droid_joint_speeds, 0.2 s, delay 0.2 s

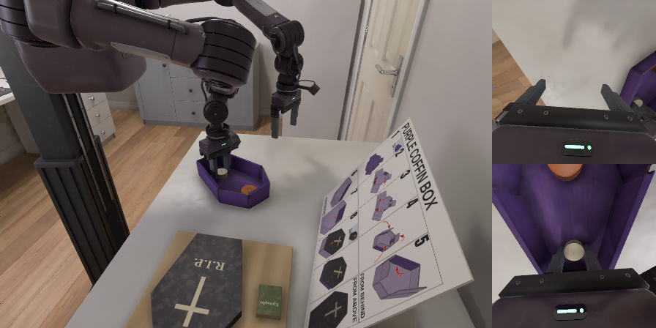R joints 78 9 -115 100 -65 -17 51, 325 4 817, 0 0 -100, -77 -63 0, 36. L joints 95 21 -119 79 -64 10 -69, 537 121 906, -1 0 -100, -62 -78 0, 110. Torso joints 792. Base. Camera 388 -748 1320, 2 84 -54, 100 -3 -2

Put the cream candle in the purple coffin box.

[0.00, 0.00, 0.00, 0.00, 0.00, 0.00, 0.00, 0.53, 0.00, 0.00, 0.00, 0.00, 0.00, 0.00, 0.00, 0.00, 0.000, 0.000, 0.000, 0.00]
